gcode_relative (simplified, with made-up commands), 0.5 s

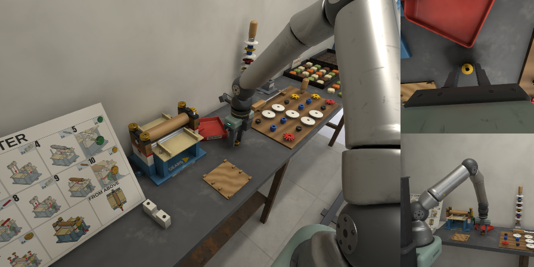R 478 -277 21, 0 0 -100, 0 -100 0, 36. Base. Camera 111 284 569, 55 -56 -62, -70 -72 2

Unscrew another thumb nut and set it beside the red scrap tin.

G91 G1 X12.8 Y10.3 Z66.9 A-0.1 B-0.1 C-19.4 S38.9
